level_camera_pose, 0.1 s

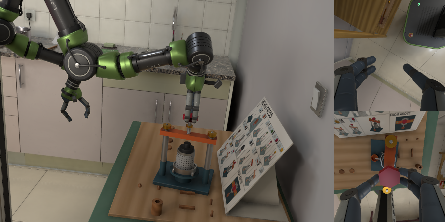R 114 422 1100, 0 100 -3, -6 -3 -100, 38, tips 0 -27 145, 12 28 146, -12 28 146. L -353 657 1578, 23 97 8, -92 25 -30, 59, tips 0 39 145, 12 -37 146, -12 -37 146. Base. Camera 1500, 3 35 94, 100 -9 0
R529605525500600497494497400038t500500500i500500500m500500500 L412664644523597508408525470059t500500500i500500500m500500500 B500500500

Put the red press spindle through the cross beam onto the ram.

R528607525500600497494497400023t500510498i500491498m500491498 L412664644523597508408525470060
